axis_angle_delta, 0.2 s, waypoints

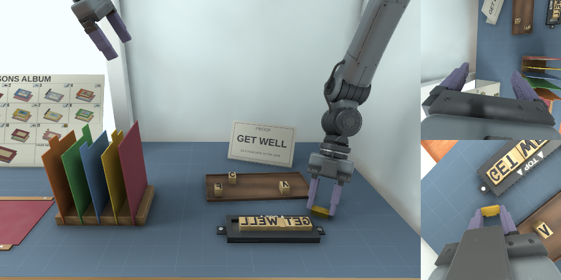R 36 -425 24, -30 30 -91, 71 70 0, 39. L 372 2 372, 13 -45 -89, -88 36 -31, 94. Base. Camera -403 -20 442, 87 -25 -41, -28 -96 0

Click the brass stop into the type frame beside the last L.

right position: 0.1 1.7 2.2; rotation: -0.43 -0.51 0.74 6.7; gripper: 3.0
left position: 0.0 -0.1 0.0
base: 0.0 0.0 0.0
